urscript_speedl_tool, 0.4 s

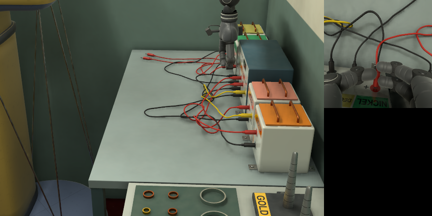R 246 612 1652, 4 100 0, -1 1 100, 0, tips 0 -14 159, 15 6 161, -15 11 160. Base. Camera 682, 0 43 90, 100 0 0

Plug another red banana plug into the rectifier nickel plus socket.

speedl(in_tool([-0.023, -0.002, -0.004, 0.00, 0.00, 0.00]), a=5)
rq_move(255)
set_thumb([0.000, 0.009, -0.008])
set_index([0.000, -0.006, -0.006])
set_middle([0.000, -0.005, -0.006])
set_base([0.000, 0.000, 0.000])
